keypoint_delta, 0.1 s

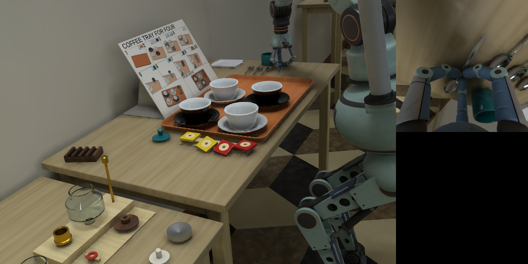R 320 538 1803, 1 100 0, -88 1 47, 7, tips 0 -12 133, 10 6 133, -9 6 133. Base. Camera 1305, -4 41 91, 99 11 0

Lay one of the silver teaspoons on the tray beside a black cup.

R500500500495501503505500497t500498500i495497499m505496499 B500500500
